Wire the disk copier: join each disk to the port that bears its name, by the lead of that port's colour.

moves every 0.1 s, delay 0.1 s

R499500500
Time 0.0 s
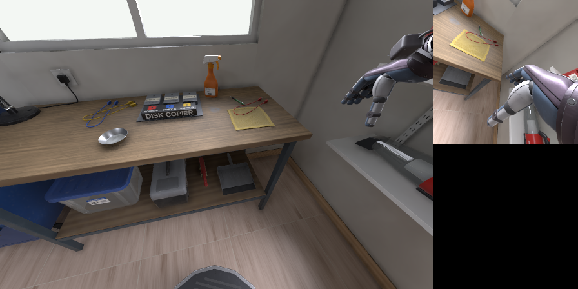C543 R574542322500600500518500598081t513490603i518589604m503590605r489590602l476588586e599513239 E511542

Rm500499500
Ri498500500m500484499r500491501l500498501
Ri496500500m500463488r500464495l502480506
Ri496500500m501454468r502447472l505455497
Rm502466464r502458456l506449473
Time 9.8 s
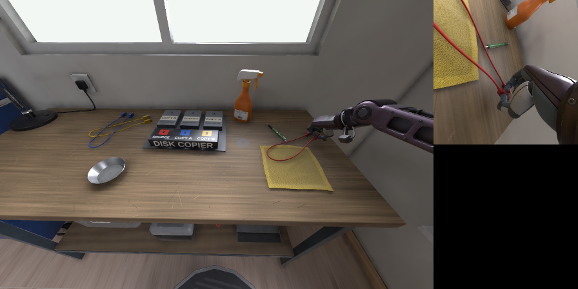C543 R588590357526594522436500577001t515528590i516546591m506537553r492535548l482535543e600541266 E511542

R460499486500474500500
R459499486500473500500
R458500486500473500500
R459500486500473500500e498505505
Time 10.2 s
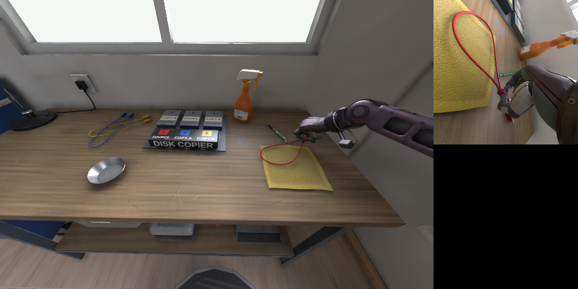C544 R573590352518594530413500550001t515528590i516546591m506537553r492535547l482535543e601543265 E511542

R459500486500473500500e496503507
R460499486500473501500e495504509
R460499486500473501500e494505510
R459499486500473500500e492503512
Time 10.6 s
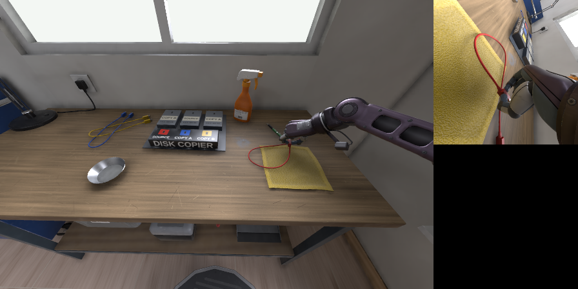C544 R557590347505594534401500515001t515528590i516546591m506537553r492535547l482535543e599545268 E511542

R460500486499473500500
R460500485499473500500
R460500485500473500500
R460500485500473500500
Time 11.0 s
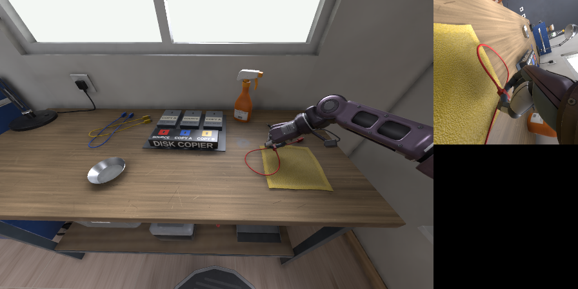C544 R541590341493594534402500478001t515528590i516546591m506537553r492535547l482535543e594546275 E511542

R460499485500473500500
R461499485500474500500e481499519
R461499484500475500500
R460499484499480500500
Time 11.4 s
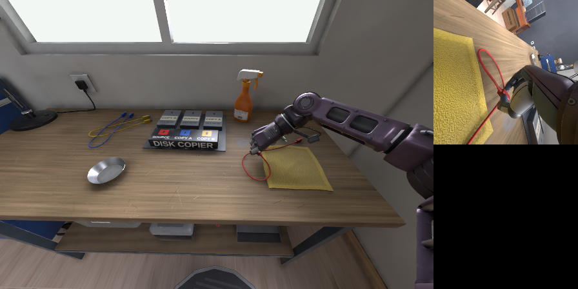C544 R525590335481594529417501445001t515528590i516546591m506537553r492535547l482535543e587547282 E511542

R459500484499485500500
R456500483500492500500
R455501482e484494511
R457507483
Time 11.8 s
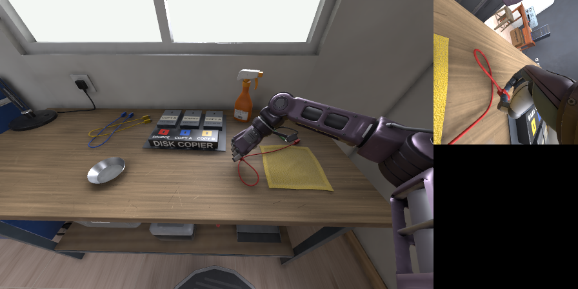C544 R508590328478594526425500434001t514528590i516546591m506537553r492535547l482535543e580546288 E511542

R461513484
R468515487
R477512491
R487506494
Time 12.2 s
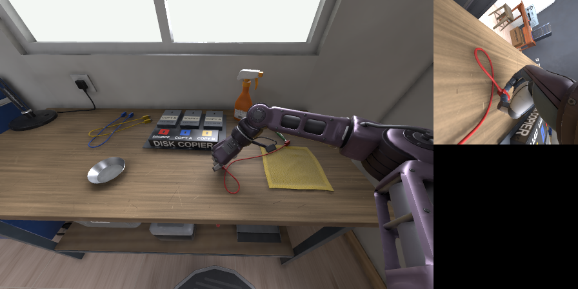C544 R496595323478594526425500434001t514528590i516546591m506537553r492535547l482535543e574547291 E511542

R494502497
hold
hold
hold
Rt501503499i501497498
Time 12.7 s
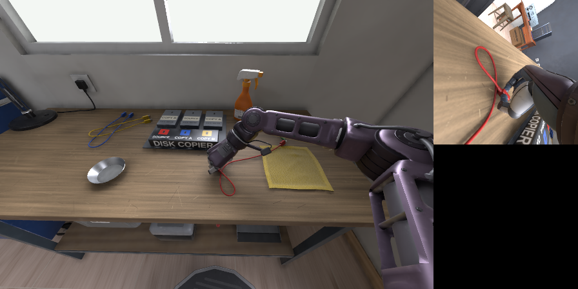C544 R495596323478594526425500434001t514528590i516546591m506537553r492535547l482535543e574548292 E511542

Rt499500500i500499500
Rt500498500i500502500
Rt500496500i499505500
Rt500491500i498513500m500499502r500500501l500500501
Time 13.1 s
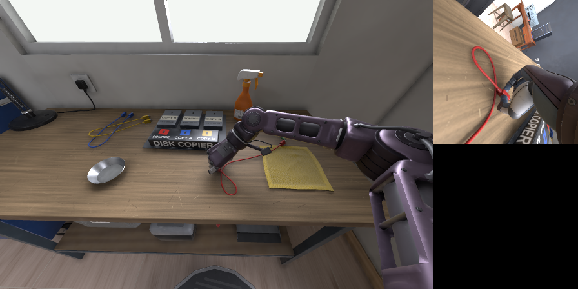C544 R495596323478594526425500434004t514526590i515548591m506537553r492535547l482535543e574548292 E511542

Rt499486500i498518500m500500505r500498503l500499503
Rm500500506r500499505l500499502
Rt499494500m500500505r500499503l500498504
Rt500499500m500500504r500500502l500500503
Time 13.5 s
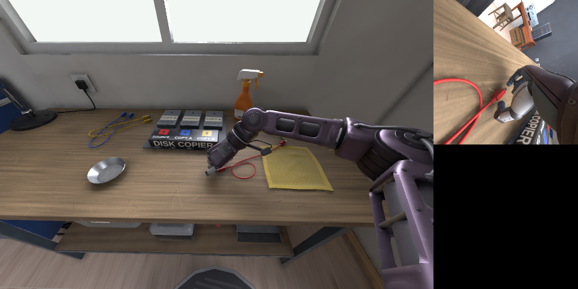C544 R495596323478594526425500434026t513513590i513565592m506537559r492534551l482534546e574548292 E511542

Rm500500503r500500502
R499499500l500500501
Rr500500503l501499502
R499497499
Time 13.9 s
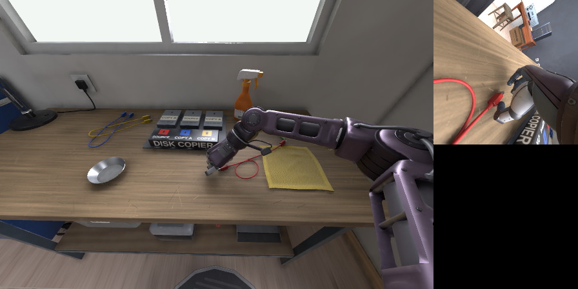C544 R495596323478594526425500434026t513513590i513566592m506537562r492534554l482533549e574548292 E511542

R499494499
R500485499
R500475498e501484497
R500470498e500481497
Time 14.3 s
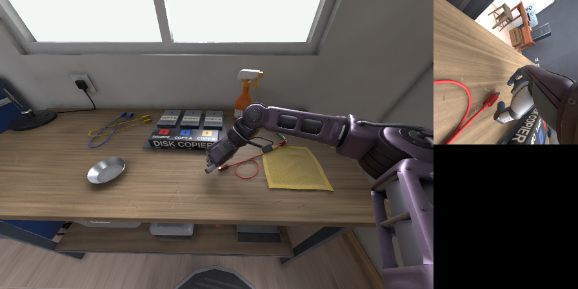C544 R495591322478594526425500434026t513513590i513566592m506537562r492534555l482533550e574545291 E511542

R500471498e500484497
R500479499e500491498
R499490499e499494499
hold
